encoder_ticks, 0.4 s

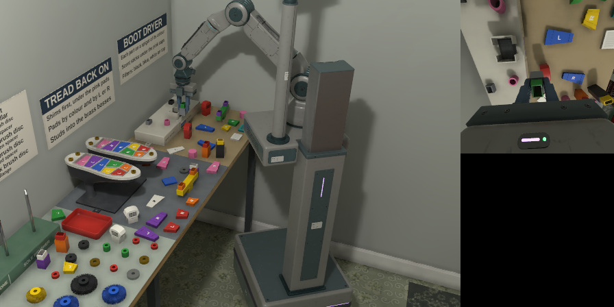R joints -55 43 -1 97 1 40 88, 373 440 139, 0 -1 -100, -55 -83 1, 26. Torso joints 587. Base. Camera -1683 783 1174, 82 -23 -52, -25 -97 3
1422,2541,2041,3150,2057,2505,3045,26,587,0,0,2048

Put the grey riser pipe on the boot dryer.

1382,2671,2033,2862,2065,2661,3094,0,587,0,0,2048
